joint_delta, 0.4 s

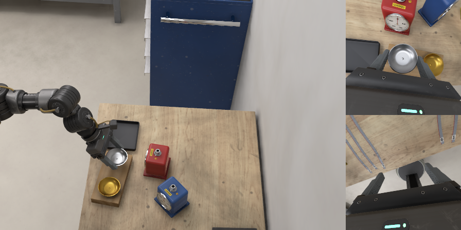R joints 132 -13 -131 101 -33 32 -155, 456 33 169, 0 0 -100, 0 -100 0, 110. L joints -35 70 46 108 -68 -14 88, 416 620 77, 57 0 -82, 0 -100 0, 73. Torso joints 738. Camera 727 -286 1508, -9 62 -78, 98 19 4

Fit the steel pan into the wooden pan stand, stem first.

L499497500498502500495490
